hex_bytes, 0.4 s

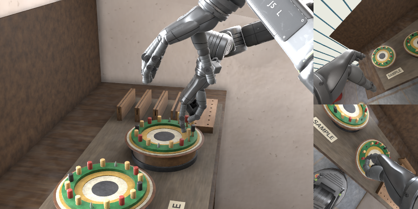R 131 462 986, 38 92 1, -92 38 4, 0, tips 33 78 94, 30 108 122, 5 40 64, -10 37 59, -22 37 55. L 44 226 681, 0 100 0, 98 0 -21, 96, tips 15 12 123, 21 -106 124, 4 -106 125, -13 -107 122, -28 -104 102. Base. Camera 620, 0 39 92, 100 0 0

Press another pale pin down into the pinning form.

6D9726826800800800FFF8008008008008008008008008008008008008008008008088057FC800800800000800800800800800800800800800800800800800800800800800800
